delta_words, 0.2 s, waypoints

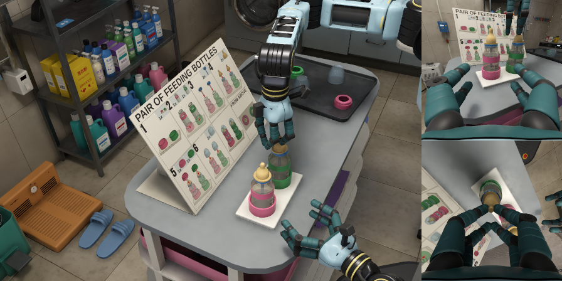R 104 672 786, 0 100 0, 43 0 -90, 5, tips 19 -11 131, 19 10 130, -19 4 132, -19 -7 131. L 148 754 607, -60 -1 80, 80 0 60, 72, tips 19 44 131, 19 -44 131, -19 -44 131, -19 44 131. Base. Camera 832, -5 64 76, 100 7 0

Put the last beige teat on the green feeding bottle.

R up 1 tipaway 0 close 1t500499500i500501500m500501500r500499500 L right 8 down 2 away 30 ccw 5 open 1t500501499i500500500m500500500r500500500 B500500500
